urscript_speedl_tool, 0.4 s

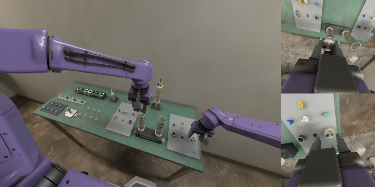R 329 579 240, -1 100 0, 95 0 -31, 53. L -3 375 292, -1 100 1, 96 1 -29, 41. Base. Camera 644, 0 68 73, 100 0 0

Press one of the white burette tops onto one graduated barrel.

speedl(in_tool([0.000, 0.004, 0.011, -0.01, 0.00, -0.01]), a=5) # right
rq_move(110) # right
speedl(in_tool([-0.002, 0.004, 0.007, 0.00, 0.00, 0.00]), a=5) # left
rq_move(173) # left
set_base([0.000, 0.000, 0.000])
